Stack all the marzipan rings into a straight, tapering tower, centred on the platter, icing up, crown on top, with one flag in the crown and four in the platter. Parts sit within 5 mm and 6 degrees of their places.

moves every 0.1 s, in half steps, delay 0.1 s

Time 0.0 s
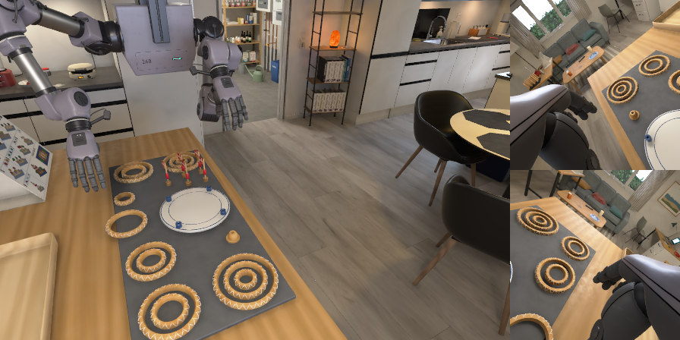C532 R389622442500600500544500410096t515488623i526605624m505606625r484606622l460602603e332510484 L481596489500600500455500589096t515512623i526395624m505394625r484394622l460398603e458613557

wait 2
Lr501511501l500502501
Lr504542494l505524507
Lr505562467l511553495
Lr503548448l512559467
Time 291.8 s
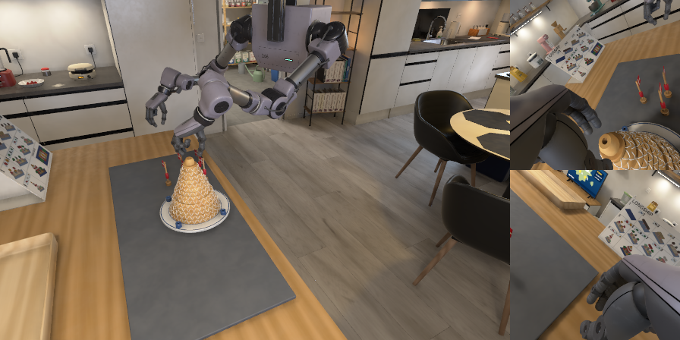C532 R393639584503600494421498439022t515528624i522566626m505565625r489540566l473538559e450606674 L458616471498600502598502479042t515481624i523424625m505425625r489460566l473462559e525596523

R502504511498524500500 L611516476500480498500
R502502511498524500500 L611522476500478498500
R503504511500524500500 L612526478500476498500
R504504509500524500500 L612526478500474498500
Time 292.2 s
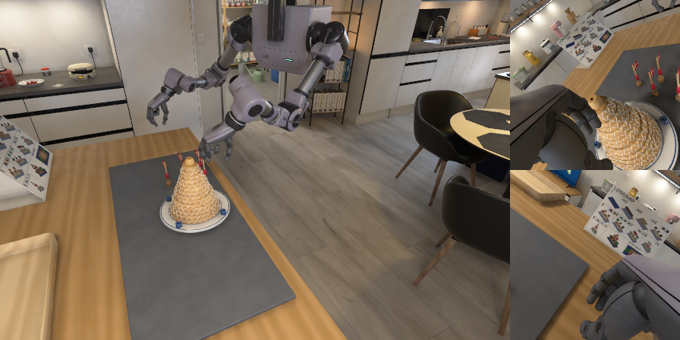C532 R394640587502600492411498454022t515528624i522566626m505565625r489540566l473538559e454609673 L482620466499600501600501495042t515481624i523424625m505425625r489460566l473462559e541609523

R502504509498524500500 L613526476500474500500
R502504511498524500500 L613526476500472500500
R503504513498524500500 L612528478499472498500
R503504511498524500500 L610526478499472498500
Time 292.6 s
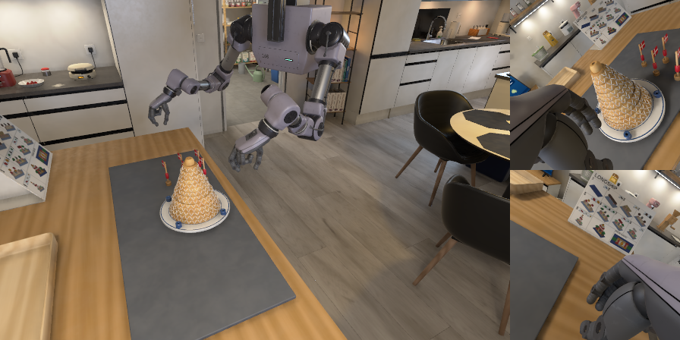C532 R394641589501599490405498470022t515528624i522566626m505565625r489540566l473538559e458613670 L506626461499600500599501515042t515481624i523424625m505425625r489460566l473462559e565618521

R501504513498524500500 L611528476500472498500
R503506511498524500500 L613528476500472500500
R503504513498524500500 L610528478500474500500
R503504513500524502500 L608526479500478500500
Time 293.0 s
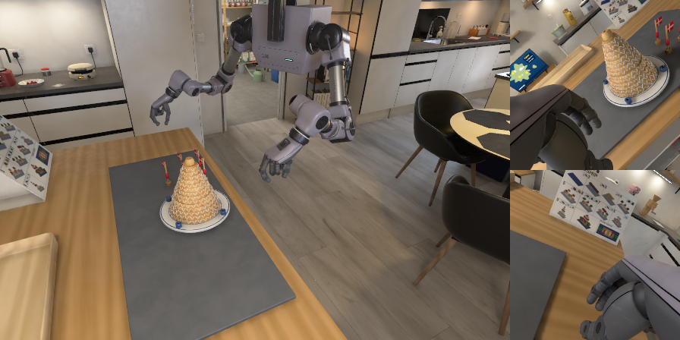C532 R395642591500599488401498487022t515528624i522566626m505565625r489540566l473538559e462616668 L529631456500600500594500534042t515481624i523424625m505425625r489460566l473462559e597617521

R503504513500524502500 L604526478500480500500
R504506515498524500500 L590522479500484498500
R503506515498522501500 L565516485500490500500
R498502510500514502500 L534510494
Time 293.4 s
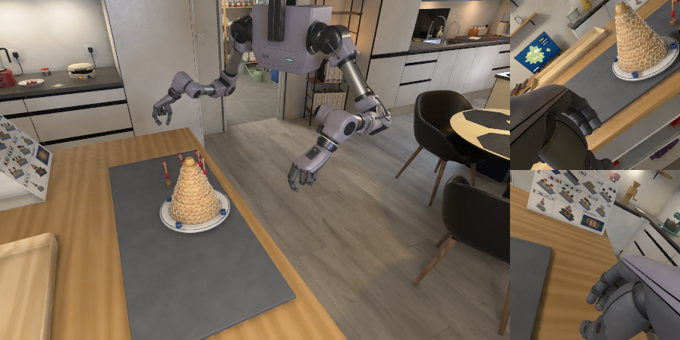C532 R395643594497599487400497504022t515528624i522566626m505565625r489540566l473538559e466619666 L547636452500600500589500545042t515481624i523424625m505425625r489460566l473462559e623605520

R501502502 L515504497500498500500
hold
hold
hold
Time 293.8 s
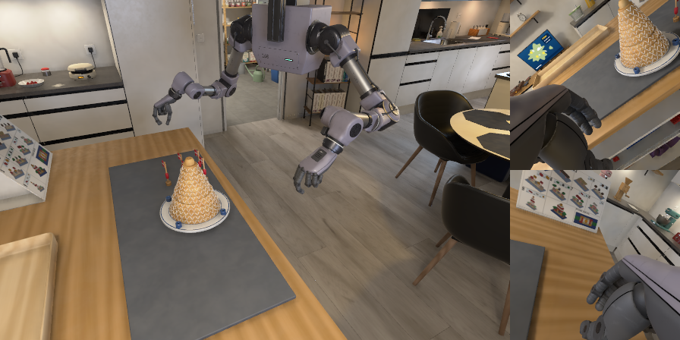C532 R395643595496599487400497507022t515528624i522566626m505565625r489540566l473538559e466619665 L549636452500600500589500546042t515481624i523424625m505425625r489460566l473462559e626603520

B499499506
B497497516
B494495529
B492492540
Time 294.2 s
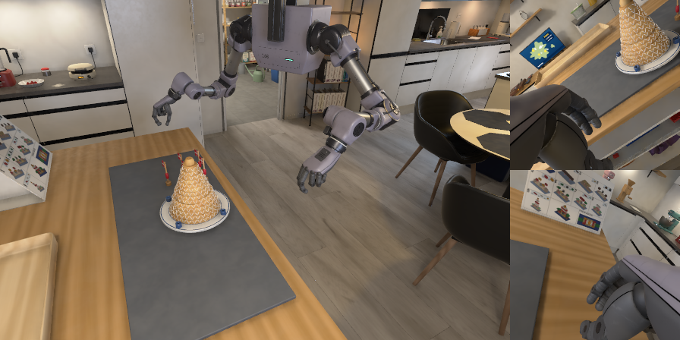C532 R395643590497599487400497502022t515528624i522566626m505565625r489540566l473538559e464619663 L555636453500600500587500549042t515481624i523424625m505425625r489460566l473462559e629603525

B490490551
B488488559
B486487567
B486486572
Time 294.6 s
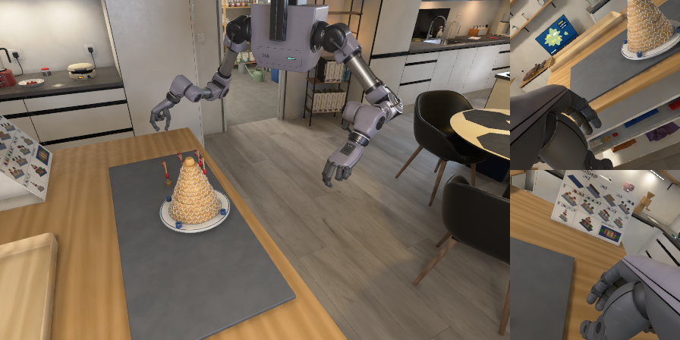C532 R399643572499599487401497486022t515528624i522566626m505565625r489540566l473538559e455619656 L580636464500600500578500563042t515481624i523424625m505425625r489460566l473462559e640603547

B485485577
B484484580
B484484581
B485484580
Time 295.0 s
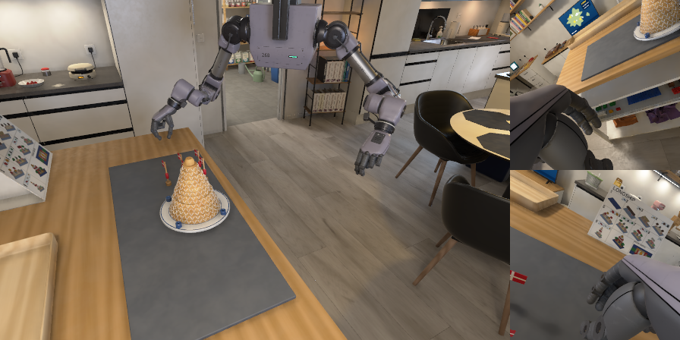C532 R409643550502599487407497463022t515528624i522566626m505565625r489540566l473538559e444619643 L610636486500600500561500579042t515481624i523424625m505425625r489460566l473462559e650603581

B485484576
B486485573
B487487565
B488489559
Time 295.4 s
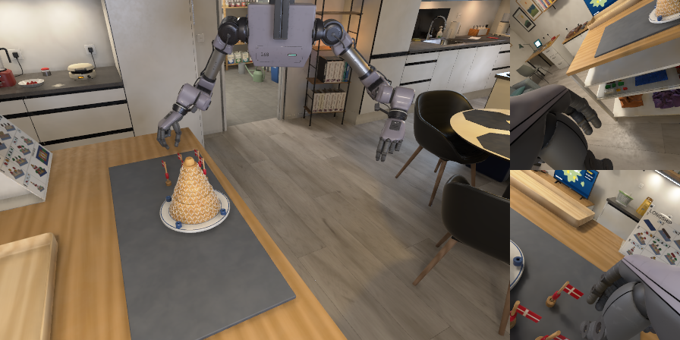C532 R423643531505599488417497444022t515528624i522566626m505565625r489540566l473538559e436619630 L632636511500600500543500590042t515481624i523424625m505425625r489460566l473462559e651603612

B490491548
B492493538
B495495527
B497497515
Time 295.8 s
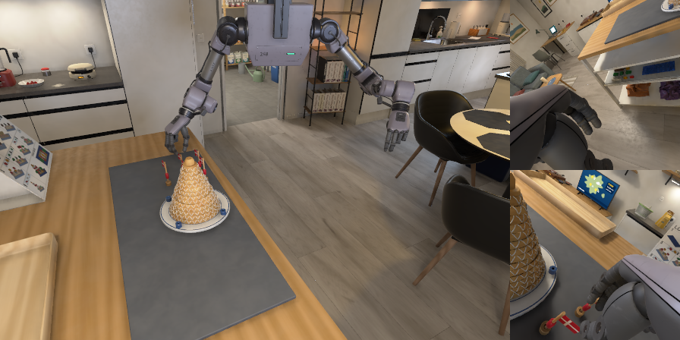C532 R432643522507599488424497435022t515528624i522566626m505565625r489540566l473538559e434619622 L642636527500600500532500595042t515481624i523424625m505425625r489460566l473462559e649603630

hold
hold
hold
hold
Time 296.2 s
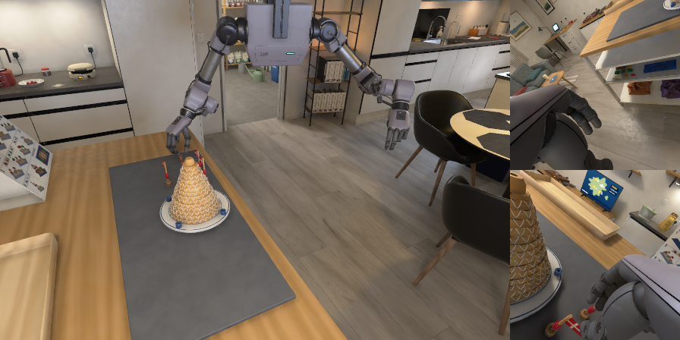C532 R432643521507599488425497434022t515528624i522566626m505565625r489540566l473538559e433619621 L642636528500600500531500595042t515481624i523424625m505425625r489460566l473462559e649603631

hold
R500516500
R502532499500502502500
R505546497500504502500
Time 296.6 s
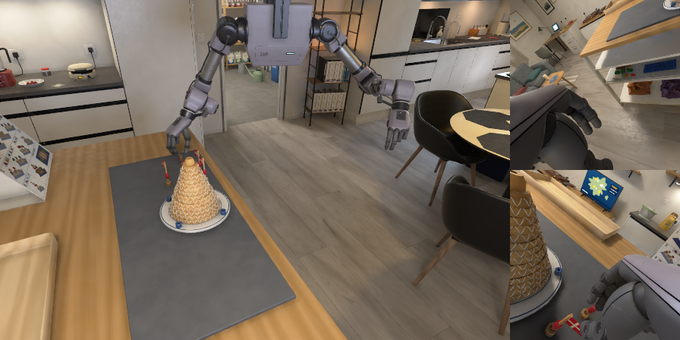C532 R432646521506599488424497435022t515528624i522566626m505565625r489540566l473538559e436620622 L642636528500600500531500595042t515481624i523424625m505425625r489460566l473462559e649603631

R505550495
R503548495
R501538496
R500520498
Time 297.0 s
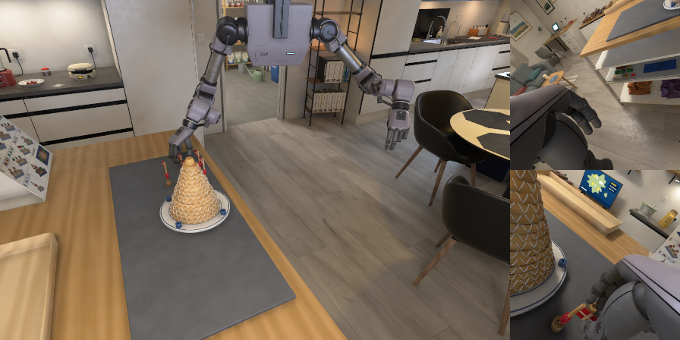C532 R433656520506599488424497436022t515528624i522566626m505565625r489540566l473538559e443623623 L643636529500600500531500595042t515481624i523424625m505425625r489460566l473462559e649603631

hold
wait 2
Rt500503500i499494500m500496500
Rt500505500i499493500m500495500
Rt500505500i499493499m500494500
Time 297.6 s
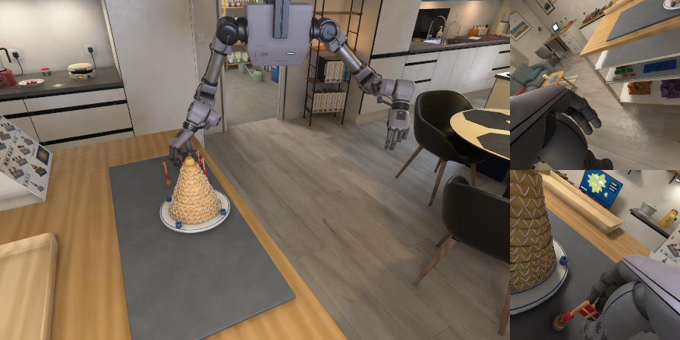C532 R433656520506599488424497436018t515530624i522563626m505563626r489540566l473538559e443624623 L642636529500600500531500595042t515481624i523424625m505425625r489460566l473462559e649603631

Rt500505500i499492499m500494500
Rt500504500m500494500
Rt500505500i500495500m500494500
Rt500505500i500496500m500494500
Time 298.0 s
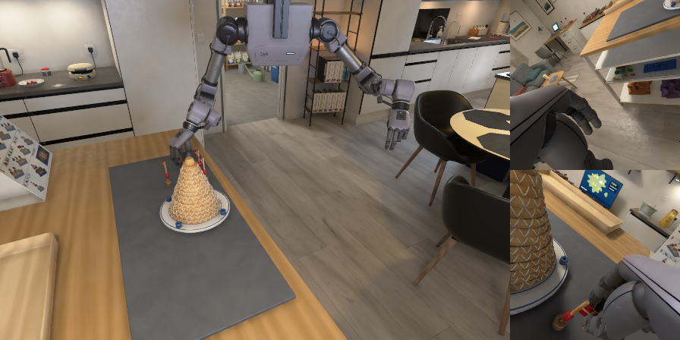C532 R433656520506599488424497436004t515536624i521554625m505555626r489540566l473538559e443624623 L643636529500600500531500595042t515481624i523424625m505425625r489460566l473462559e649603631

Rt500505500
Rt500502500i500499500m500499500
Rt500505498i500497499m500498498
Rt501509496i500495498m500496497r500500497l500500498
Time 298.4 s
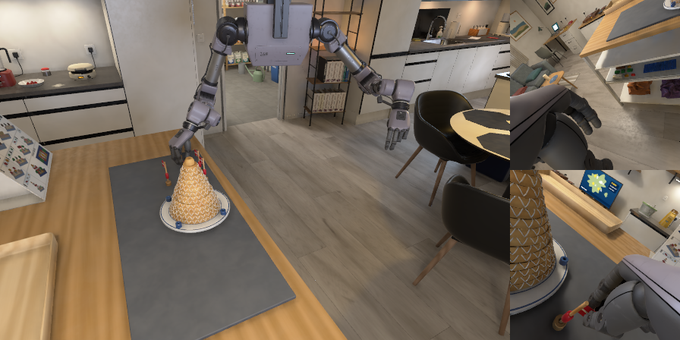C532 R433656520506599488424497436000t515539625i521552626m505552626r489540566l473538559e443624623 L642636529500600500531500595042t515481624i523424625m505425625r489460566l473462559e649603631

Rt501512495i499493497m500494496
Rt501511496m500495497r500500497l500500497
R500496500m500495498r500500497
R500486502l500500498
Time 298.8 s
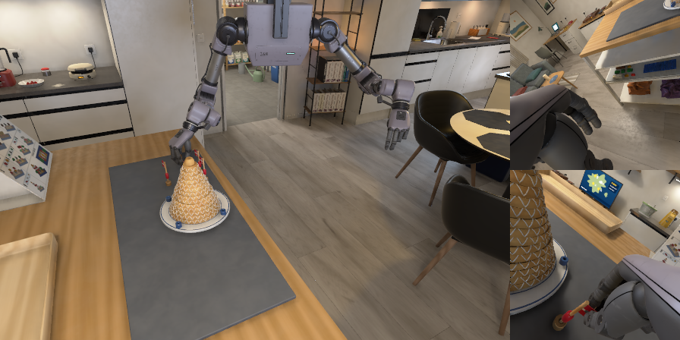C532 R433656520506599488424497436000t515540624i521551625m505551625r489540562l473538557e443624623 L643636529500600500531500595042t515481624i523424625m505425625r489460566l473462559e649603631

R499474504r500500497l500500498
R497464505
R498446501r500501497l500501498
R499424498500496500500
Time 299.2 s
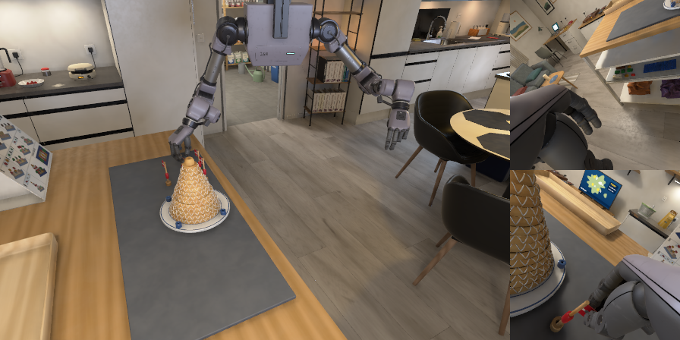C532 R433650521506599488424496436000t515540624i521551625m505550625r489540559l473538554e439622622 L643636529500600500531500595042t515481624i523424625m505425625r489460566l473462559e649603631

R500402490502492500500m500496498r500501498l500501498
R500390482503488503500
R502386467501486502500
R503390455501484502500r500501499l500501499
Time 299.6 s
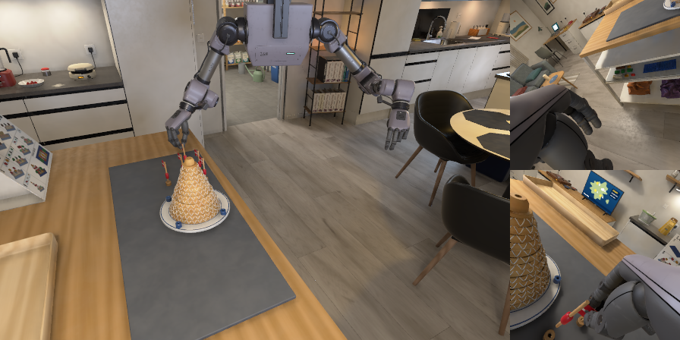C532 R433630518505599489428496431000t515540624i521551625m505550625r488541557l473539552e428616612 L642636529500600500531500595042t515481624i523424625m505425625r489460566l473462559e649603631

R505400439503482503500
R507414419503482503500
R509434403501482502500
R510452393501480502500
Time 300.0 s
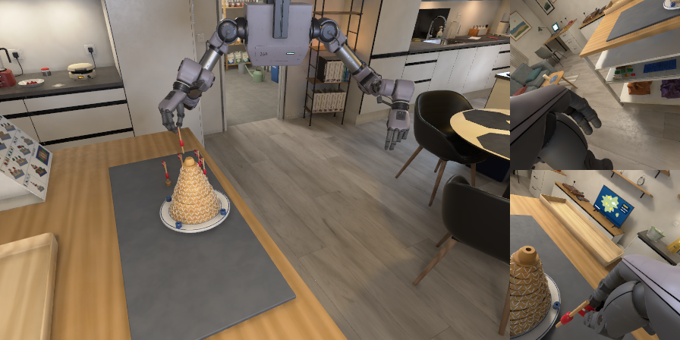C532 R434610504505600491437496422000t515540624i521551625m505550625r488542556l472540551e433613587 L642636529500600500531500595042t515481624i523424625m505425625r489460566l473462559e649603631

R509472389501480504500
R508486383501480504500
R508504383501480504500
R508520383501482504500
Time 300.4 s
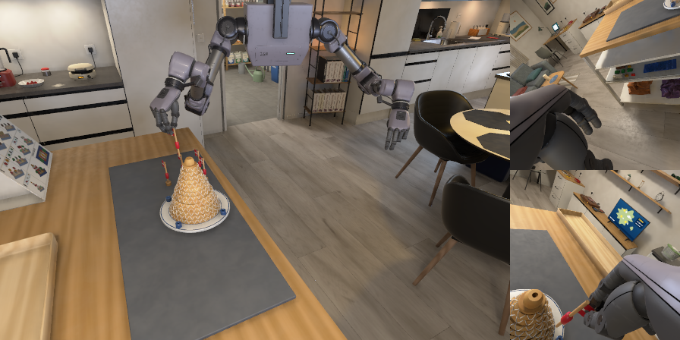C532 R436604481504600494450497414000t515540624i521551625m505550625r488542556l472540551e447608566 L643636529500600500531500595042t515481624i523424625m505425625r489460566l473462559e648603631

R508538391499482504500
R509556397499482506500
R507576411499482506500
R505594427499484504500
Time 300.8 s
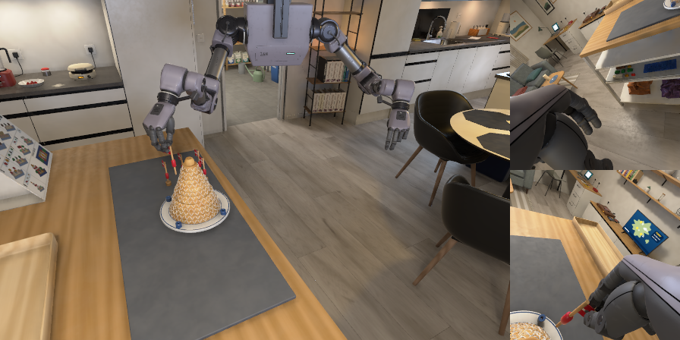C532 R437613458502600496462497408000t515540624i521551625m505550625r488542556l472540551e457601554 L642636529500600500531500595042t515481624i523424625m505425625r489460566l473462559e648603631

R503606447497486503500
R503614464497486503500
R503606480499488504500
R500592492500492502500
